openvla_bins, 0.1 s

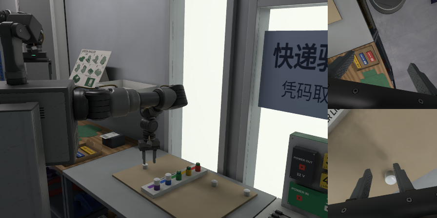R -79 284 1540, -1 97 25, -96 6 -28, 44. L -599 -149 1345, -1 97 25, -98 4 -19, 110. Base. Camera 737, 0 -97 -25

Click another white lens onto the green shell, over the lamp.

123 128 138 128 128 128 103 128 128 128 128 128 128 255 128 128 128
